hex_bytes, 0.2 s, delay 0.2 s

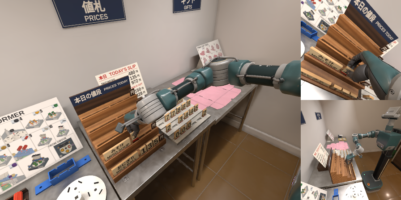R -110 428 420, -6 99 8, -63 -10 77, 3, tips 16 39 123, 24 57 125, 6 57 125, -10 43 56, -22 42 51. Base. Camera 519, -5 54 84, 100 9 0

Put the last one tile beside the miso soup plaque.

7F37F8832800800800FFF800800800800800800800800800800800800800800800800800800
